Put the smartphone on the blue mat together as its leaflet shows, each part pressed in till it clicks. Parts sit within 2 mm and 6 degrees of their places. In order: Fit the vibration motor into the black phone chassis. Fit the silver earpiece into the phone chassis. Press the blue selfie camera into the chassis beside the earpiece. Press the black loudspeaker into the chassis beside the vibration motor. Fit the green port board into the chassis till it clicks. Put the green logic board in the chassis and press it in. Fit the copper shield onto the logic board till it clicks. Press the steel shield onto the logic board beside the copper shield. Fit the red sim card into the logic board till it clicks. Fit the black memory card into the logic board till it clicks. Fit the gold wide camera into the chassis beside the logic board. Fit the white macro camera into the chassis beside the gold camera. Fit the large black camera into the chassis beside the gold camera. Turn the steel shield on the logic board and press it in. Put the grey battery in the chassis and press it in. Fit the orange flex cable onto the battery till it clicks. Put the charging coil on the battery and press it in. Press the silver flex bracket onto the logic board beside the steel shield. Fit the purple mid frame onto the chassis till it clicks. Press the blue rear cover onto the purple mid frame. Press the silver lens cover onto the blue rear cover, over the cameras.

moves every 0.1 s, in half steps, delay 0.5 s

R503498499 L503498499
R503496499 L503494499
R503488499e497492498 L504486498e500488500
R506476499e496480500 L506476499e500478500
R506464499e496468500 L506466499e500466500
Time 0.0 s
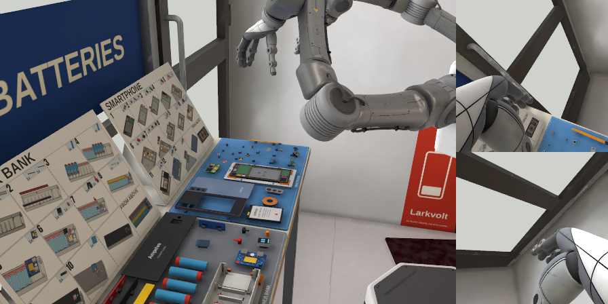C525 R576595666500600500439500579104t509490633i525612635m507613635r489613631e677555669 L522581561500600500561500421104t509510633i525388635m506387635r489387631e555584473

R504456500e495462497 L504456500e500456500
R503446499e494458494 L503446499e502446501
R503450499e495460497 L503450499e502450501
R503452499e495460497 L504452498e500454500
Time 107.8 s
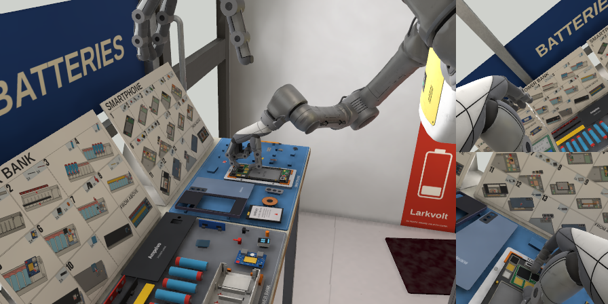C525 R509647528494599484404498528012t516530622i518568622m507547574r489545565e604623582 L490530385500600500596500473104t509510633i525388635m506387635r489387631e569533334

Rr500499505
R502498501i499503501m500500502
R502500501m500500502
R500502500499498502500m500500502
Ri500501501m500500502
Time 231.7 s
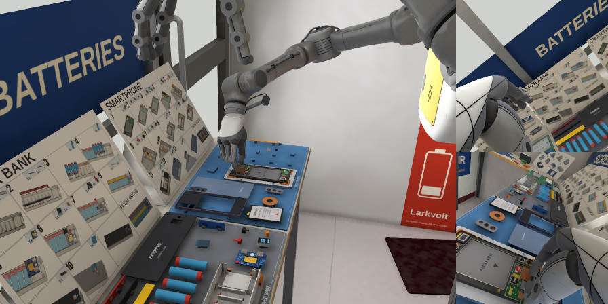C525 R506645530515598490461497408002t517537622i519564624m507547580r489543571e577574606 L490530385500600500596500473104t509510633i525388635m506387635r489387631e569533334

R502500501
R502502501
R502502501
R502502501
R502502501
hold
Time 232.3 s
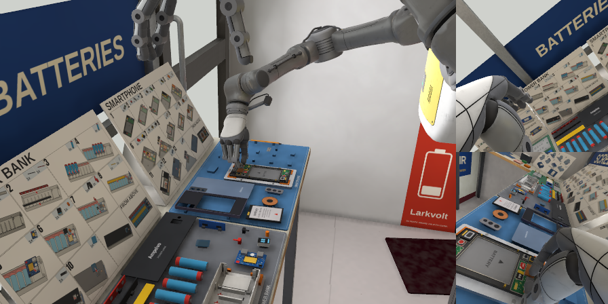C525 R508645531515598490461497408002t518537622i519564624m507547580r489543571e578574607 L490530385500600500596500473104t509510633i525388635m506387635r489387631e569533334

hold
Rt500501500i500498500
Rt500504500i500495500
R503500499
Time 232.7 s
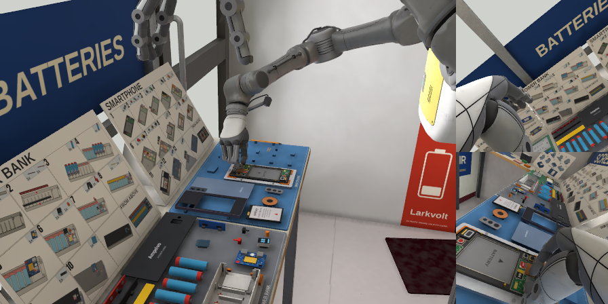C525 R508646531515598490461497408002t518537622i519564624m507547580r489543571e578575607 L490530385500600500596500473104t509510633i525388635m506387635r489387631e569533334

Rt501504500i501495500
Rt500502499i500498499
Rt500506498i501494497m500500498r500500498
Rt501510496i502490494m500500496r500500497
Rt501512496i502489494r500500497
Rt501513496i502488494m500500497r500500497
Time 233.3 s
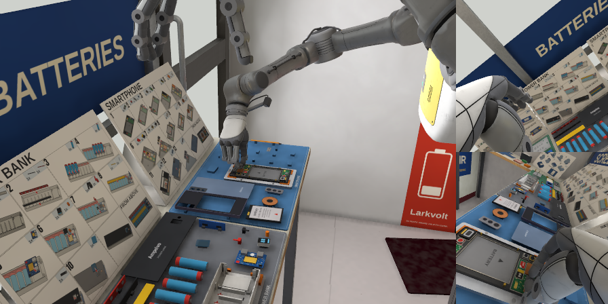C525 R507646531515598490461497408000t518539622i519561624m507547580r489543571e578575606 L490530385500600500596500473104t509510633i525388635m506387635r489387631e569533334

Rt501512496m500500497r500500497
Rt501513495m500500497r500500497
Rt501512495m500500497r500500497
Rt501512495m500500497r500501497
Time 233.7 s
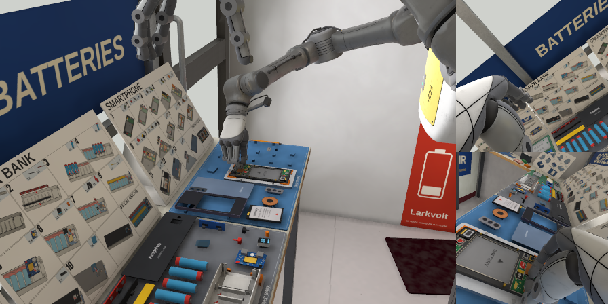C525 R507646531515598490461497408000t518539622i519561624m507547577r489543569e578575606 L490530385500600500596500473104t509510633i525388635m506387635r489387631e569533334

hold
Rt501512495m500500497r500501497
hold
hold
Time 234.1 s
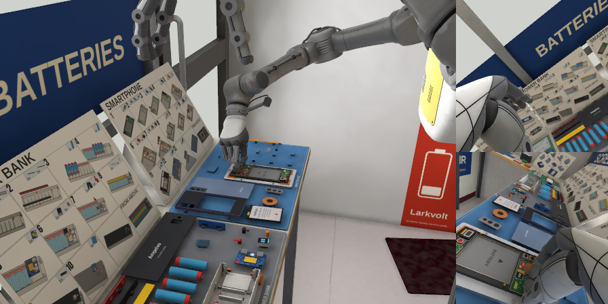C525 R507646531515598490461497408000t518539623i519561624m507547573r489544566e578575606 L490530385500600500596500473104t509510633i525388635m506387635r489387631e569533334

R503502502500508500500t501512495m500501498r500501499
R503500502499516502500
R503500502499522502500
R503500502500524500500
R503500502500524500500
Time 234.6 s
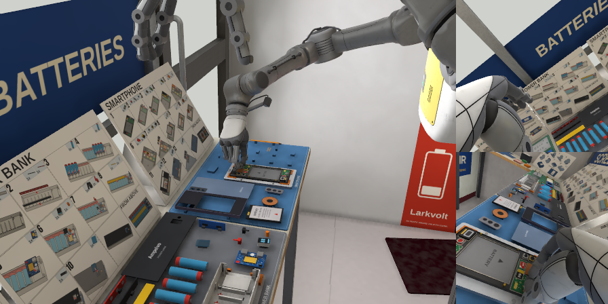C525 R507646531515598490461497408000t518539622i519561624m507547570r489545562e578575606 L490530385500600500596500473104t509510633i525388635m506387635r489387631e569533334

R504502500500524500500
R503502502500522500500
R503502502500520500500e510504506
hold
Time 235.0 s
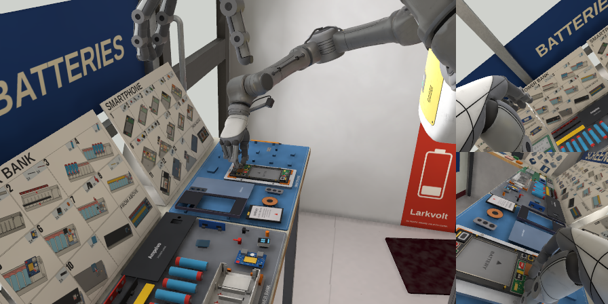C525 R507646531514598488453496412000t518539622i519561624m507548568r489546561e580575608 L490530385500600500596500473104t509510633i525388635m506387635r489387631e569533334

hold
hold
hold
hold
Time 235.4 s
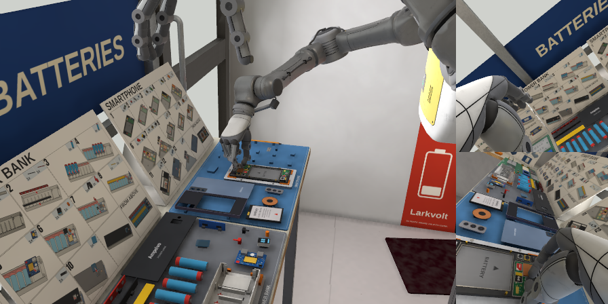C525 R507646531512598487438497421000t518539622i519561624m507548568r489546561e583576610 L490530385500600500596500473104t509510633i525388635m506387635r489387631e569533334

R503502502500516500500t501511496i502489494r500501499
R503502502500530500500t501510496i502490494
R505502503500534500500t501510496i502491495
R504502500500534500500t501510496
R504502500500534500500t501509497
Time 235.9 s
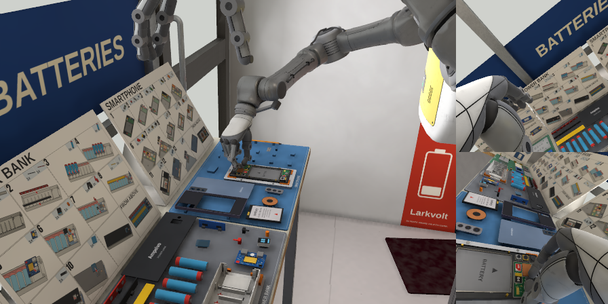C525 R507646531511598486435497424000t518539622i519561624m507548568r489546561e584576611 L490530385500600500596500473104t509510633i525388635m506387635r489387631e569533334

R504502500501536503500t501509497i501491496
R503502502501536503500t501509497
R503502502500534500500t501509497
R504502500500534500500t501509497
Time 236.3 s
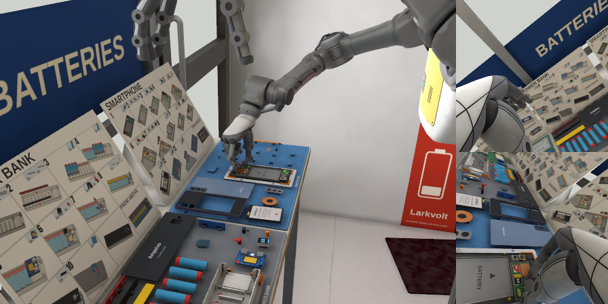C525 R508646531509598484421497438000t518539622i519561624m507548568r489547560e588580611 L490530385500600500596500473104t509510633i525388635m506387635r489387631e569533334

R503502502500536500500t501509497i502492496
R503502502500536500500
R502502501502536501500
R503500499502536501500
